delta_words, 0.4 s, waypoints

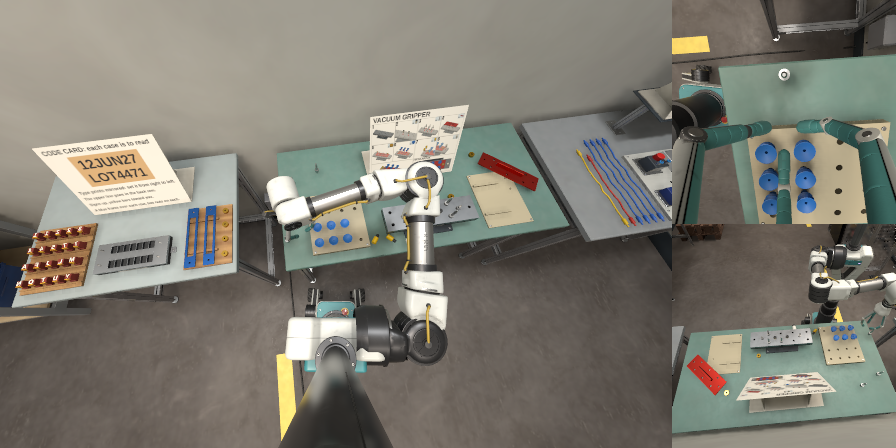R -142 826 291, 1 100 -1, 42 1 91, 35, tips 0 -24 199, 21 12 199, -20 12 200. Base. Camera 959, 0 93 36, 100 0 0

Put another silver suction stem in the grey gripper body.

R left 72 down 34 near 7 cw 2 tipleft 1 close 1t500500500i500500500m500500500 B500500500
